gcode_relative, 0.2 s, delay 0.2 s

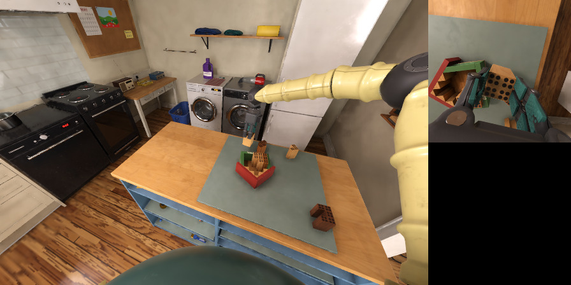R 854 0 188, 0 0 -100, 96 -30 0, 50. Base. Camera 132 22 699, 74 20 -65, 26 -97 0

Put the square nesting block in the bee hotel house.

G91 G1 X-32.3 Y-4.8 Z0.7 A-0.1 B0.0 C7.0 S40.5
